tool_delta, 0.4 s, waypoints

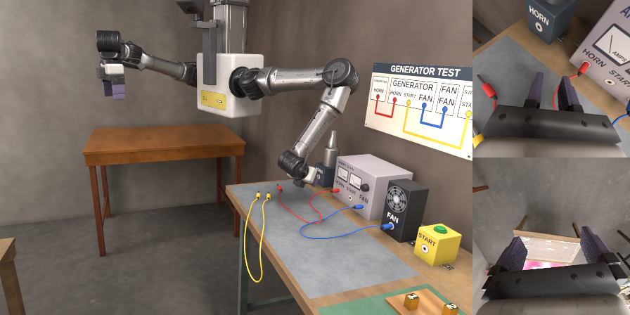R -425 148 1147, 0 100 0, 61 0 -79, 94. L 289 451 1135, 54 58 61, 75 -1 -66, 28. Base. Camera 527, 1 31 95, 100 -2 0

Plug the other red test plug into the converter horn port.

R500500500 L468439475556500460500 B500500500
